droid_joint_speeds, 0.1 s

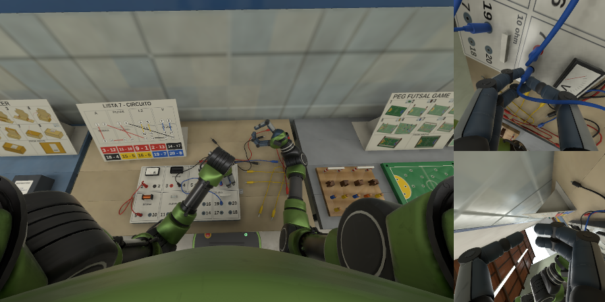R joints 14 -3 85 131 -69 101, 541 -118 179, 40 91 0, -46 20 -86, 15, tips 0 -17 130, 12 15 131, -12 16 131. L joints -38 -6 118 -14 -92 -125, 349 -14 64, -24 -23 -94, 92 25 -30, 0, tips 0 3 141, 12 -16 148, -12 -2 143. Torso joints 637. Base. Head 0 62. Camera 94 0 825, 47 0 -88, 0 -100 0

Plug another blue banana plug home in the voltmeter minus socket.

[0.00, 0.00, 0.01, 0.00, 0.00, 0.00, 0.88, 0.000, 0.000, 0.000, 0.000, 0.000, 0.000, 0.000, 0.000, 0.000, -0.01, 0.00, 0.05, -0.01, -0.05, 0.00, 0.85, 0.000, 0.032, 0.004, 0.000, -0.011, 0.006, 0.000, 0.000, 0.000, 0.001, 0.000, 0.000, 0.00, 0.00, 0.00]
